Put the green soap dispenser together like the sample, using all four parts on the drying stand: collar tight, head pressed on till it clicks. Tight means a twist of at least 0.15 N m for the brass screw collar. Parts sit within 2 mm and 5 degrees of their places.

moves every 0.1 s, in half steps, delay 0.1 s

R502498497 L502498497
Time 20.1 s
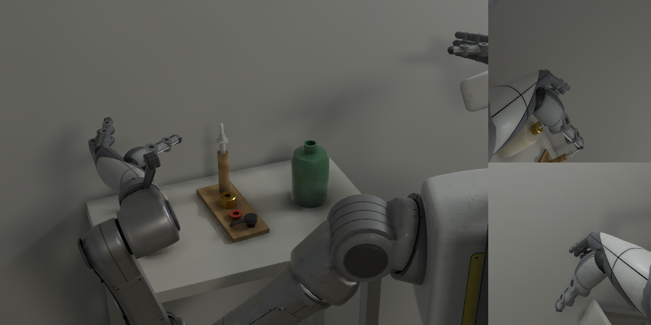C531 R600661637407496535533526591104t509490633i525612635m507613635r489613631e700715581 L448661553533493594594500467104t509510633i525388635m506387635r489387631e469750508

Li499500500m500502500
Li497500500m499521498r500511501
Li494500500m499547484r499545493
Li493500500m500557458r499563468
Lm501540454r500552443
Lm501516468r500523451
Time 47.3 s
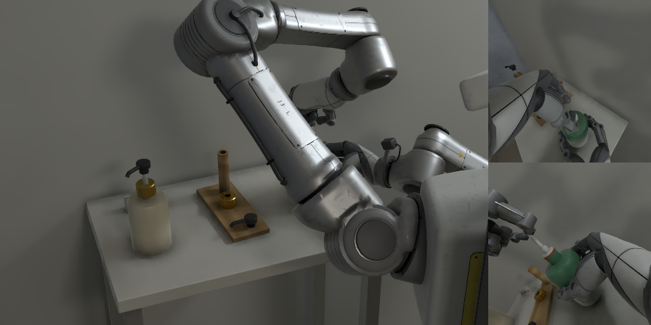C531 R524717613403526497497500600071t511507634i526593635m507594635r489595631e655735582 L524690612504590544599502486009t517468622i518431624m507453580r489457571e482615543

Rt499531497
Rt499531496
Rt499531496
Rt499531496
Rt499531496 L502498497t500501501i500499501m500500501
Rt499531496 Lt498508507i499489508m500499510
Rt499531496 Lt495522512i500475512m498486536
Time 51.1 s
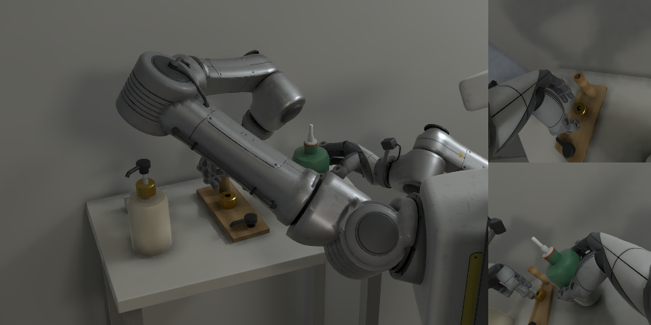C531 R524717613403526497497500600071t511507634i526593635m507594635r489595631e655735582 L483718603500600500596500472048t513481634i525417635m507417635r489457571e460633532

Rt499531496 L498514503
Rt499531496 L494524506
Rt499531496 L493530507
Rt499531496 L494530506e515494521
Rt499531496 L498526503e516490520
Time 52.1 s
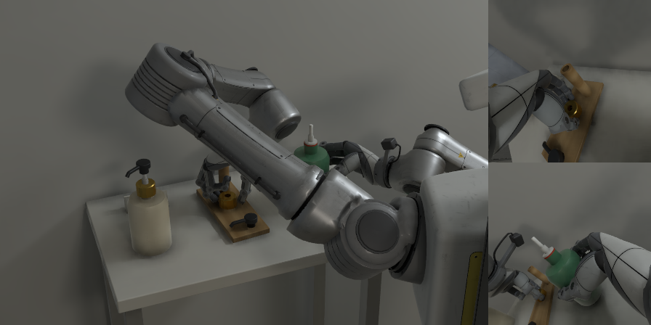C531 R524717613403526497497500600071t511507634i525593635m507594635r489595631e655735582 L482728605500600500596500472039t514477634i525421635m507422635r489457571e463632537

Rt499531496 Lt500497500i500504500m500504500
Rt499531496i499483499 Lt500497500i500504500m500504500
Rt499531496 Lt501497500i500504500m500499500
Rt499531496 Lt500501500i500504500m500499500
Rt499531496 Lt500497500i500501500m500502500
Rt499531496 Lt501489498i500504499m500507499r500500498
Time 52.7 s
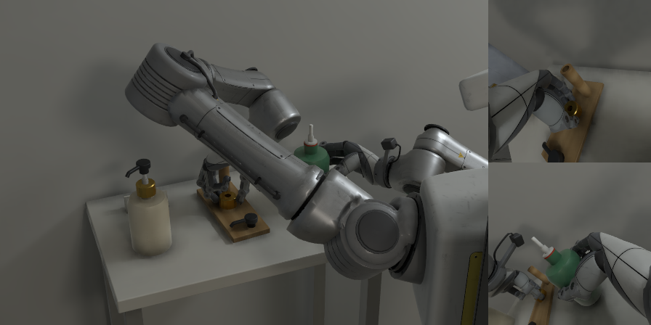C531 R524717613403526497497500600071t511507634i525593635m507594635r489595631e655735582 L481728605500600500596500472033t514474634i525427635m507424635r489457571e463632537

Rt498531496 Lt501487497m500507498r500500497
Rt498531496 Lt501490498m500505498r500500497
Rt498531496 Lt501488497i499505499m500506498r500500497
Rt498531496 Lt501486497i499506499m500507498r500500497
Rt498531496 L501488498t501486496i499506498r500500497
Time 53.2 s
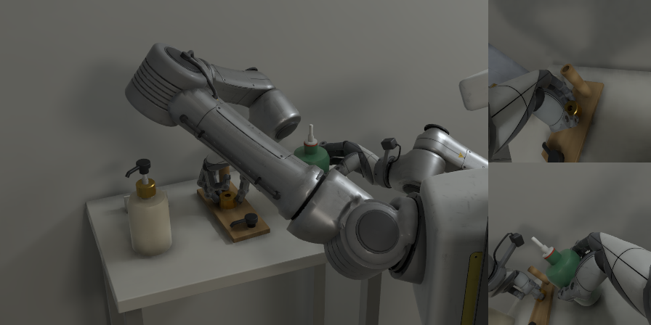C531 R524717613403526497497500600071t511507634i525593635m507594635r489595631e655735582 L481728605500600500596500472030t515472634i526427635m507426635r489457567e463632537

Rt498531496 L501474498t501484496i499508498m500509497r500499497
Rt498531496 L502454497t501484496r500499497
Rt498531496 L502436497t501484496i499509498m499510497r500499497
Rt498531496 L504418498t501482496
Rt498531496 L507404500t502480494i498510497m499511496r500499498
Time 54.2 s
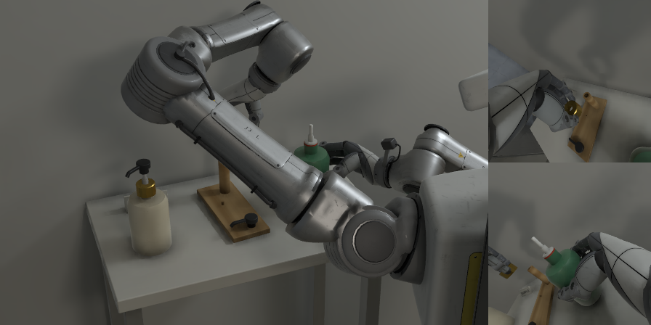C531 R524717613403526497497500600071t511507634i525593635m507594635r489595631e655735582 L489693606500600500596500472028t515472634i526428635m506426635r489453560e463626529

Rt498531496 L585434513t502479494
Rt498531496 L589444513500498500500t502479494
Rt498531496 L596454515t502479494e571462544
Rt498531496 L594476516500498500500t502479494e568474549
Rt498531496 L587500514t501479494e545506563
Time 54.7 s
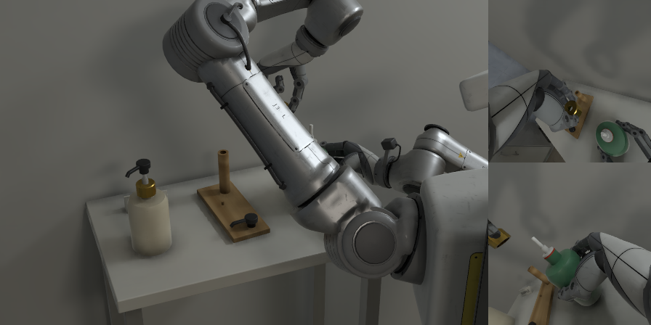C531 R524717613403526497497500600071t511507634i525593635m507594635r489595631e655735582 L511678611500600500596500473028t515472634i526428635m506426635r489453560e479614537

Rt498531496 L572518511t501479494e511546579
Rt498531496 L544538505t501479494e491560568
Rt498531496 L519548500t501479494e488550544
Rt498531496 L507538497t501479494e492532523
Rt498531496 L502522497t501479494e496516514
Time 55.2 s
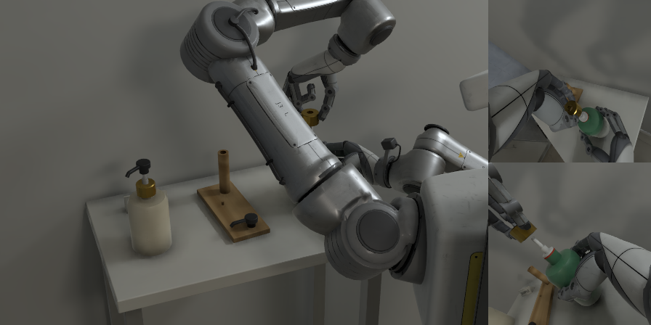C531 R524717613403526497497500600071t511507634i525593635m507594635r489595631e655735582 L524686613500600500597500474028t515472634i526428635m506426635r489453560e483622552

Rt498531496 Lt501479494
Rt498531496 Lt501479494
Rt498531496 Lt501479494
Rt498531496 Lt501479494
Rt498531496 L502500497t501479494
Rt498531496 L504504498t501479494
Rt498531496 L504510498t501479494e500516512
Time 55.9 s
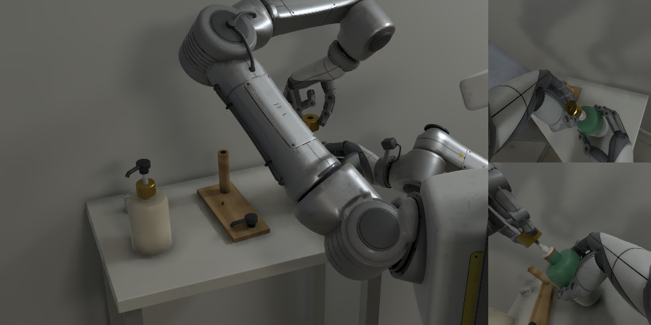C531 R524717613403526497497500600071t511507634i525593635m507594635r489595631e655735582 L524688613500600500596500474028t515472634i526428635m506426635r489453560e482624554

Rt498531496 L504520498t501479494e496522517
Rt498531496 L504528498t501479494e496524517
Rt498531496 L504526498t501479494e497520515
Rt498531496 L502520497t501479494e497518512
Rt498531496 L502512497t501479494e498512511
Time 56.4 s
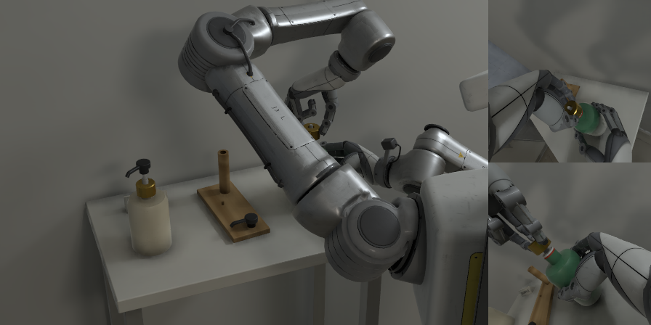C531 R524717613403526497497500600071t511507634i525593635m507594635r489595631e655735582 L525694613500600500596500474028t515472634i526428635m506426635r489453560e481628556

Rt498531496 L501508498t501479494e500510507
Rt498531496 L501504498t501479494
Rt498531496r500495500 Lt501479494
Rt498531496 Lt501479494i498510497
Rt498531496 Lt501479494
Rt498531496 L502498497t501479494
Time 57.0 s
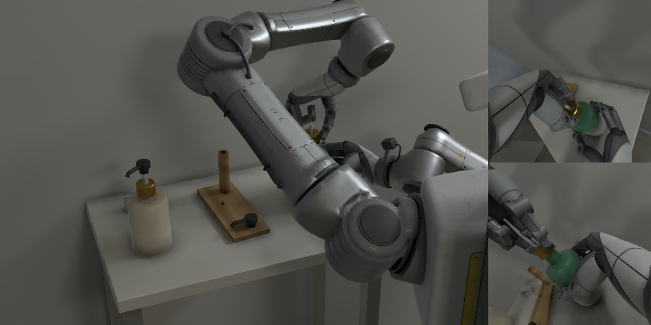C531 R524717613403526497497500600071t511507634i525593635m507594635r489595631e655735582 L524697613500600500596500474028t515472634i525428635m506426635r489453560e481630557

Rt498531496 Lt501479494
Rt498531496 L505500496t501479494
Rt498531496 L505504496t501479494e499512509
Rt498531496 L502508497t501479494e498514511
Rt498531496 L501506498t500479494e498510506
Rt497531496 Lt500479494
Rt497531496 Lt500479494i499510498m500510497
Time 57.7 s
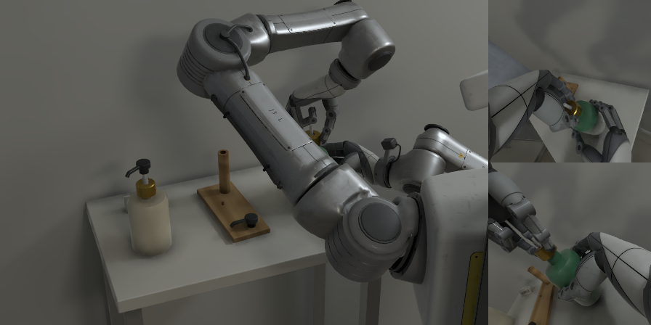C531 R524717613403526497497500600071t511507634i525593635m507594635r489595631e655735582 L525698613500600500596500474028t515472634i525428635m506427635r489453560e480631558

Rt497531496i499483499 Lt500479494
Rt497531496 L501502498t500479494
Rt497531496 L500498500t500479494
Rt497531496 L502494501t500479494
Rt497531496 Lt500479494
Rt497531496 L501498498t500479494
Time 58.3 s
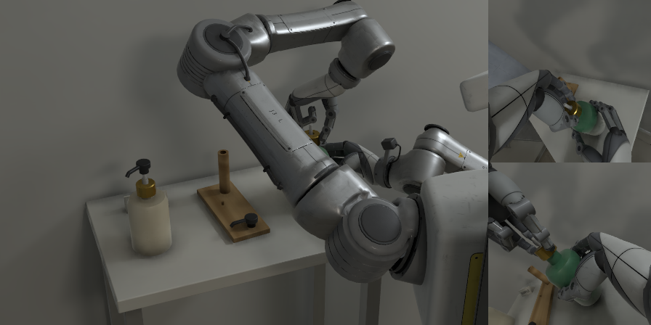C531 R524717613403526497497500600071t511507634i525593635m507594635r489595631e655735582 L525697613500600500596500474029t515472634i526428635m507426635r489453560e480631558

Rt497531496 L502500497t500479494
Rt497531496 L502502497t500479494
Rt497531496 L502502497t500479494
Rt497531496 L501502498t500479494
Rt497531496 L501504498t500479494
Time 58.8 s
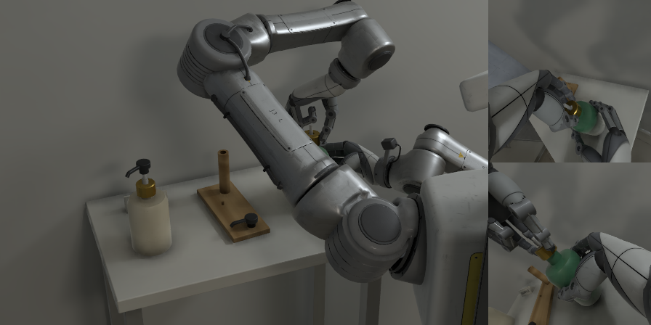C531 R524717613403526497497500600071t511507634i525593635m507594635r489595631e655735582 L525697613500600500596500474028t515472634i526428635m507426635r489453560e480631558

Rt497531496 L501506498t500479494
Rt497531496 Lt500479494
Rt497531496 Lt500479494
Rt497531496 Lt500479494
Rt497531496 Lt500479494
Rt497531496 Lt500479494
Rt497531496 L501500498t500479494
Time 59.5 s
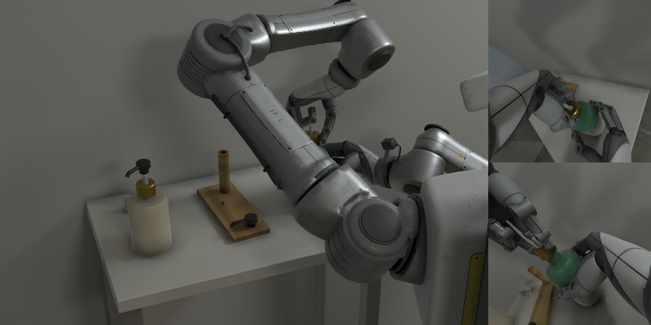C531 R524717613403526497497500600071t511507634i525593635m507594635r489595631e655735582 L525698613500600500596500474028t515472634i526428635m507427635r489453560e480631558

Rt497531496 L501496498t500479494
Rt497531496 L502496497t500479494
Rt497531496 L503494495t500479494
Rt497531496 Lt500479494
Rt497531496 Lt500479494i498511497
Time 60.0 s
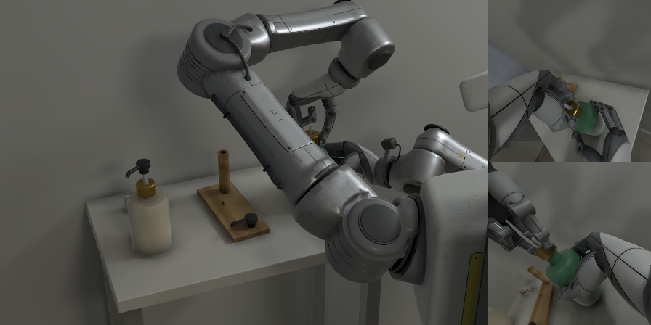C531 R524717613403526497497500600071t511507634i525593635m507594635r489595631e655735582 L525697613500600500596500474028t515472634i526428635m507427635r489453560e480631558

Rt497531496 Lt500479494
Rt497531496 Lt500479494
Rt497531496 Lt500479494
Rt497531496 Lt500479494
Rt497531496 L499500497t500479494
Rt497531496 L499502497t500479494
Rt497531496 L501502498t500479494
Rt497531496 L503504499t500479494
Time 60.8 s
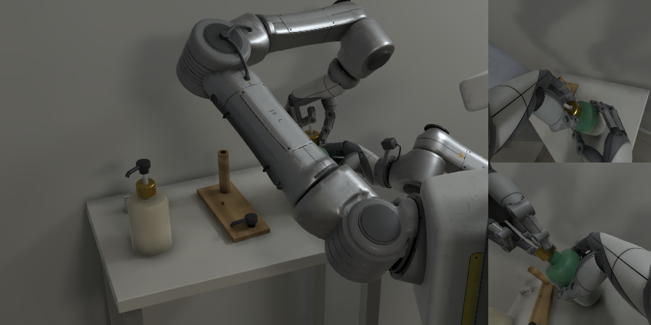C531 R524717613403526497497500600071t511507634i525593635m507594635r489595631e655735582 L524697613500600500596500474029t515472634i526428635m507427635r489453560e480631558

Rt497531496 L504504498t500479494
Rt497531496 L502502497t500479494
Rt497531496 Lt500479494
Rt497531496 Lt499479494
Rt497531496 Lt499479494
Rt497531496 Lt499481495i498510497m500510497
Rt497531496 L502500497t499483495i499509497m500508497
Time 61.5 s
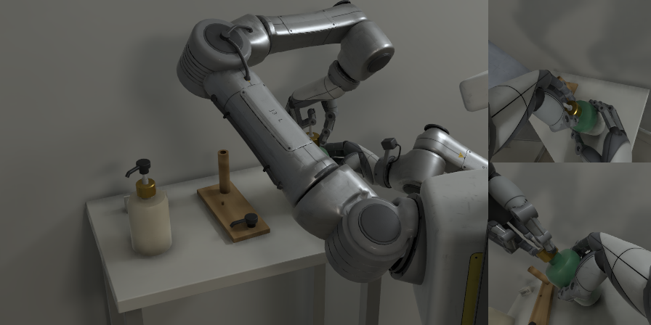C531 R524717613403526497497500600071t511507634i525593635m507594635r489595631e655735582 L524698613500600500596500474029t515472634i525428635m507427635r489453560e480631558

Rt497531496 L502502497t499485496i499508498m500508498
Rt496531496 L502504497t498486497i499507498m500507498
Rt496531496 L502502497t498487497
Rt496531496 L502502497500502500500t498487497m500506498
Rt496531496 L504502498500512500500t498488497i499506498e501494496
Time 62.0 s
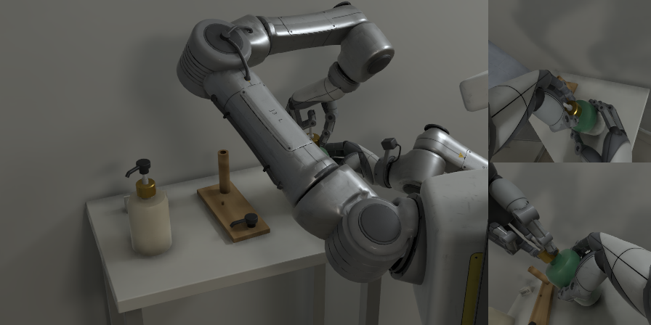C531 R524717613403526497497500600071t511507634i525593635m507594635r489595631e655735582 L524699613500600500596500474029t515473634i526428635m507426635r489453560e480631558

Rt496531496 L504502498500540500500t498488497e493474471
Rt496531496 L504502498500570500500t498488497e477466447
Rt496531496 L502500497500594500500t498489498i499506499e455476430
Rt496531496 L503500495500606500500t498489498
Rt496531496 L503502495501612498500t498489498m501506499e428518417
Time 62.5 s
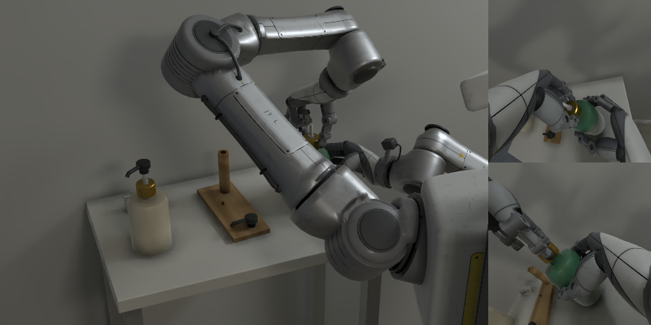C531 R525717613403526497497500600071t511507634i525593635m507594635r489595631e655735582 L525699613499600499569500428029t515473634i526428635m507426635r489453560e476626548

Rt496531496 L503502495501612498500t498488498e431528419
Rt496531496i499484499 L506502494501608498500t498488497
Rt496531496 L505502496499602497500t498489497e448542447
Rt496531496 L502502497499574497500t498489497
Rt496531496 L502502497502544497500t498489497
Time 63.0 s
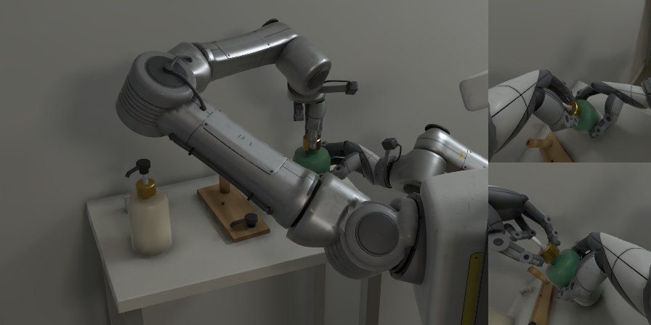C531 R525717612403526497497500600071t511507634i525593635m507594635r489595631e655735582 L525699612499600499483499401030t515473634i526428635m507426636r489453560e459633530

Rt496531496 L505502496502528497500t498488497
Rt496531496 L503500495501526498500t498488497
Rt496531496 L502500497500524500500t498488497i499505499
Rt496531496 L504502498498524499500t498488498e491520503
Rt496531496 L505502496498522499500t499490498i499504499m500505498e486536510
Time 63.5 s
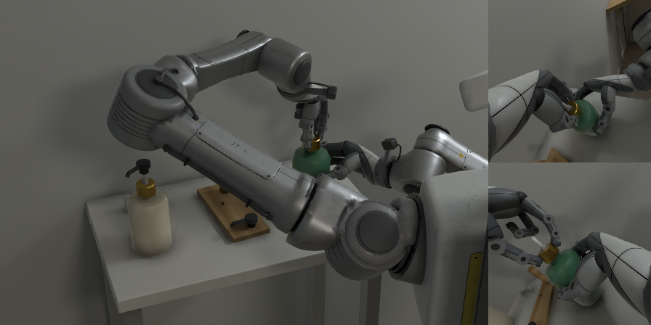C531 R525717612403526497497500600071t511507634i525593635m507594635r489595631e655735582 L525699612499600500459500409030t515473634i525428635m507426636r489453560e456637527

Rt496531496 L503502495t499496500i500501500m500502500
Rt496531496 L501502496501500498500t500499500i500499500m500499500
Rt496531496 L503502495500470500500t500500499e511480502
Rt496531496 L505502496498436499500t500501500i500499500m500499500e527454510
Rt496531496 L504498498500410500500t500501500i500499500e550428523
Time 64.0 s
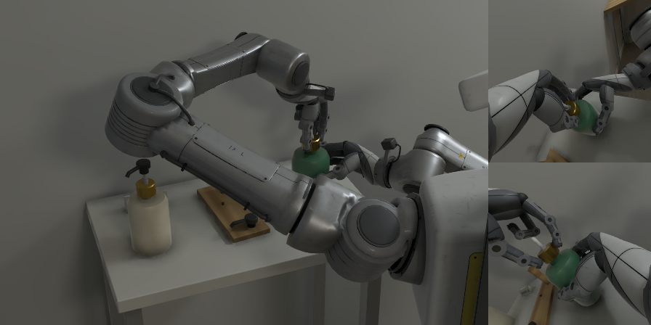C531 R524717612403526497497500600071t511506634i525593635m507594635r489595631e655735582 L525700612500600499471499404033t514475634i525427635m508424636r489453560e456637528

Rt496531496 L501496498501394503500t500503500i500497500m500498500
Rt496531496 L498494499501388503500t499506500i500492500m500494499r500501503e580428557
Rt496531496 L500496500501384503500t500498500i500499500m499502499r500503511
Rt496531496 L500496500501384503500t501494500i500499500m499501499e604442578
Rt496531496 L503496499499386504500t501494500i500499500m499500500e596468584
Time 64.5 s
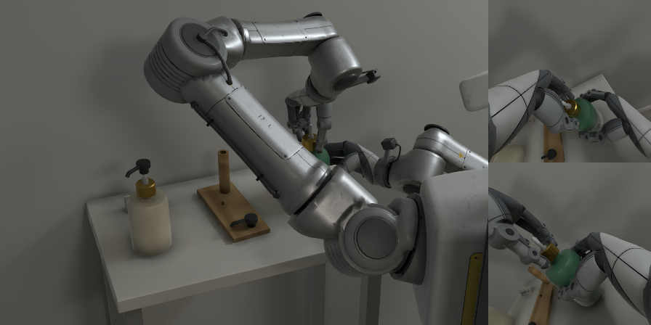C531 R524717613403526497497500600071t511506634i525593635m507594635r489595631e655735582 L525700612502600500556499417038t514477634i525422635m507421635r489456567e471622538

Rt496531496 L504498498499402504500t501495500i500498500m500498500e555522588
Rt496531496 L503500499499422504500t500499500i500501500m500501500e511574589
Rt496531496 L498500496499438502500t500496499i500504500m500504499r500500499e486598577
Rt496531496 Lt500492498i500505499m500506499r500500497e487570546
Rt496531496 L501500498499498502500t501490497i500505499m500505499
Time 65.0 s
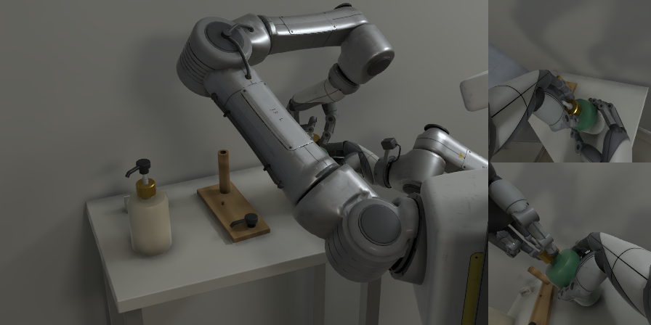C531 R524717613403526497497500600071t511506634i525593635m507594635r489595631e655735582 L525700612501600500597499476032t515472634i525423635m507423635r489456570e480630557

Rt496531496 L504498498499538502500t501489497i499505499m500504499r500500497e493480478
Rt496531496 L504498498500570500500t501490498r500500497e480458446
Rt496531496 L502496497501594498500t500490498r500500497e463456421
Rt496531496 L502498497501608498500t500491498r500500497
Rt496531496 L502498497500614500500t500491498r500499497e428512412
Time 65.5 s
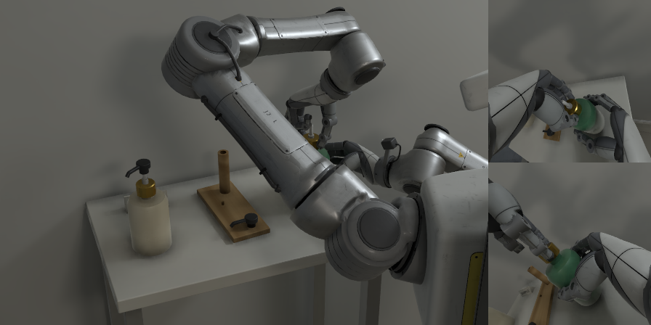C531 R525717613403526497497500600071t511507634i525593635m507594635r489595631e655735582 L525700612500600499572500430030t515470634i525424635m506425635r489456565e476627549

Rt496531496 L499498497500614500500t500491498r500499497e429526415
Rt496531496 L502498497501612498500t500491498r500499497
Rt496531496 L504500498501606496500t500491498r500499498e445542442
Rt496531496 L501498498502576497500t500491498
Rt496531496 L503498499502544497500t500491498r500499499
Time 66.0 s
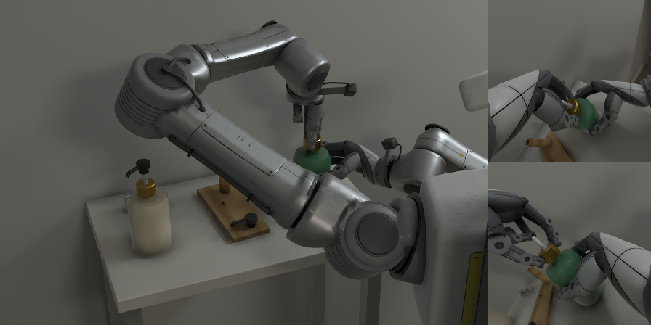C531 R525717613403526497497500600071t511507634i525593635m507594635r489595631e655735582 L525700612499600499482499402030t515470634i525424635m506425634r489455561e459633530

Rt496531496 L504498498499528497500t500491498i500505499
Rt496531496 L504498498498524499500t500490498
Rt496531496 L502500497501524498500t500491498
Rt496531496 L505500496501524498500t500490498e488528504
Rt496531496 L505498496500522500500t500490498e485538509
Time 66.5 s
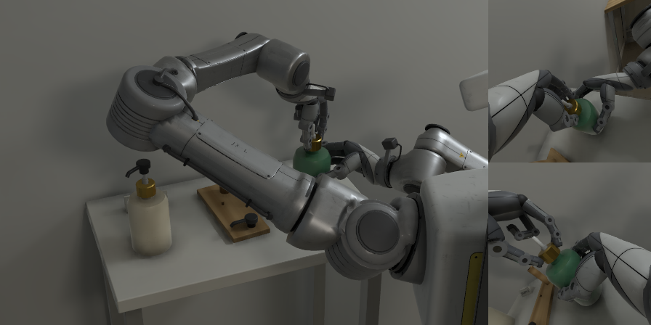C531 R525717613403526497497500600071t511507634i525593635m507594635r489595631e655735582 L525700612500600500457500410030t515471634i525424635m506425634r489454560e456637527

Rt496531496 L502500497t500490498
Rt496531496 Lt500490498
Rt496531496 Lt500491498
Rt496531496 Lt500490498
Rt496531496 L501498498500500500500t499490498
Rt496531496 Lt499490498
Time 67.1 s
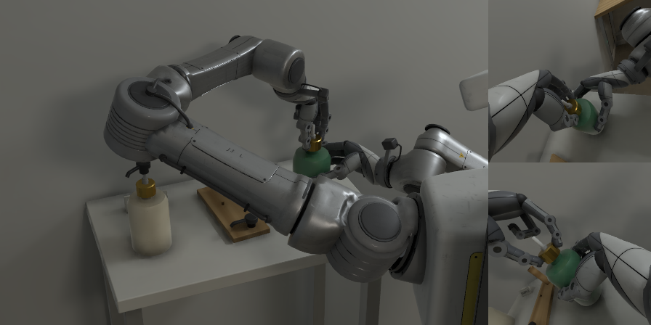C531 R525717613403526497497500600071t511507634i526593635m507594635r489595631e655735582 L525700612499600500451500413030t515471634i525424635m506425634r489454560e454642527

Rt496531496 Lt499491497
Rt496531496 Lt499490497
Rt496531496 Lt499490497
Rt496531496 L502498497t499491498
Rt496531496 Lt499491498
Rt496531496 Lt499491498
Rt496531496 Lt499491498
Rt496531496 Lt499494499i500503500m500502500
Rt496531496 L506498499500498500500t500499500i500501500m500501500
Rt496531496 L507498497498486499500t500501500i500499500m500499500
Rt496531496 L507498497498456499500e517468506
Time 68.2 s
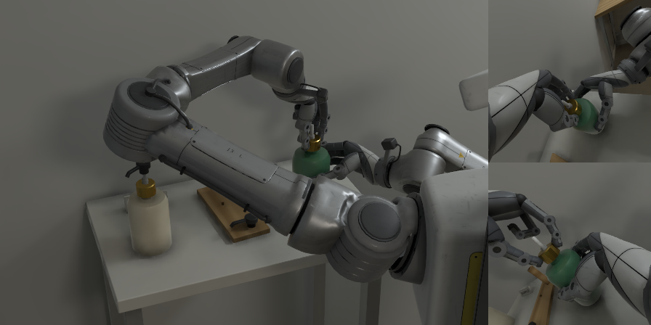C531 R525717613403526497497500600071t511507634i526593635m507594635r489595631e655735582 L524700612499600500452500412031t515472634i526424635m506425635r489454560e454641527

Rt496531496 L505498496500426500500i500498500m500499500
Rt496531496 L504494498502404501500t500500499m500499500
Rt496531496 L503494499501394503500t500503500i500496500m500497500
Rt496531496 L502494501501388503500t499506500i500496500m500495500r500502504
Rt496531496 L503494499501384503500t500500501i500502500m500502500r500503511
